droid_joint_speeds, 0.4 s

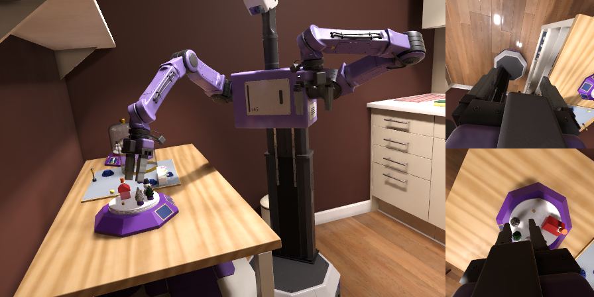R joints 125 3 6 67 -1 -43 21, 702 -244 151, 37 -1 -93, -4 -100 0, 38. L joints 149 68 57 128 79 119 -120, 361 250 303, 0 0 -100, 71 -71 0, 94. Torso joints 758. Base. Camera 1391 497 459, -84 -49 -24, -48 87 -10

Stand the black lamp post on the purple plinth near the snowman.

[0.29, 0.24, -0.29, 0.35, 0.01, 0.02, 0.07, 0.59, 0.00, 0.00, 0.00, 0.00, 0.00, 0.00, 0.00, 0.00, 0.000, 0.000, 0.000, 0.000]
